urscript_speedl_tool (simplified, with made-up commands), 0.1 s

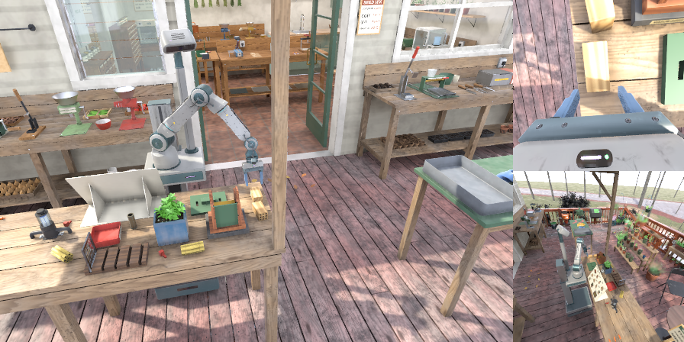R -39 956 1487, 6 96 -26, -98 0 -22, 72. Base. Camera 1034, -1 51 86, 100 3 0

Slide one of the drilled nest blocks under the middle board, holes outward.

speedl(in_tool([0.002, 0.001, 0.043, 0.00, 0.00, 0.00]), a=5)
rq_move(87)
set_base([0.000, 0.000, 0.00])
